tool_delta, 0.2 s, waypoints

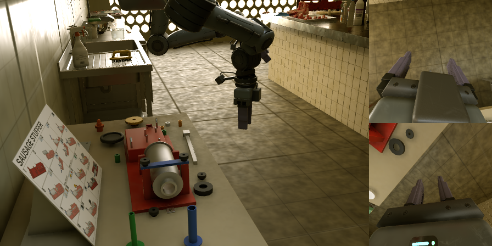R 175 446 1114, 0 100 0, 39 0 92, 37. L 355 354 1692, 64 77 2, -9 10 -99, 94. Base. Camera 643, -1 37 93, 100 4 0

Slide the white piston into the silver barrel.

R495472509504491506500 L500500500 B500500500
